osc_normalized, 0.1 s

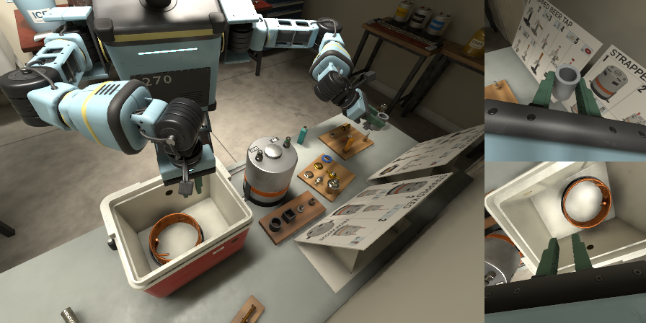R 552 -22 1052, 0 -1 -100, 8 -100 1, 22. L 461 606 1067, 45 79 -42, 87 -50 -1, 33. Base. Camera 885 -34 1542, -60 25 -76, 32 95 6

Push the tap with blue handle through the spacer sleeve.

[0.000, 0.000, 0.000, 0.000, 0.000, 0.000, 0.61, 0.000, 0.000, 0.000, 0.000, 0.000, 0.000, 1.00, 0.073, -0.040, 0.000]
